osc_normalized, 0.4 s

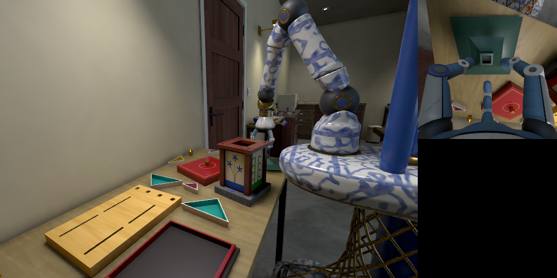R 334 -149 108, -1 1 -100, 23 97 0, 54, tips 0 -35 146, 30 18 146, -31 18 146. Base. Camera 126 775 364, 48 -84 -23, -87 -49 -3

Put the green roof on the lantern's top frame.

[-0.002, -0.008, -0.074, -0.005, -0.006, 0.010, 0.24, 0.000, 0.000, 0.000, 0.000, 0.000, 0.000, 0.000, 0.000, 0.000, 0.000, 0.000, 0.000]
